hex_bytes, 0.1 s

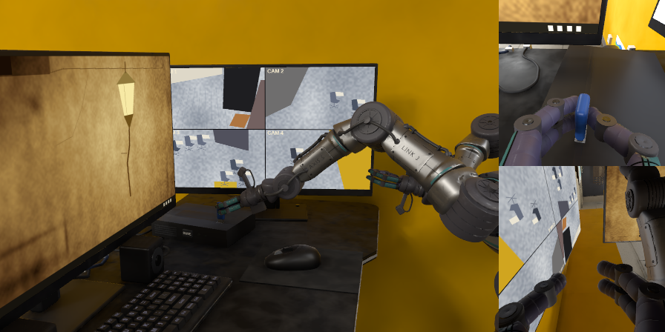R 277 259 1113, -92 -26 30, -31 0 -95, 22, tips 0 -17 96, 8 16 97, -8 16 97. L -66 334 1101, -87 41 28, 33 4 94, 2, tips 0 7 94, 8 -6 97, -8 -6 96. Camera 413, 0 21 98, 100 1 0

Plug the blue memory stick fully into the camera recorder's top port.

80280A801800800800BF780080C8008007F38008007F08008347FF7E2800800800FFF800800800800800800800800800
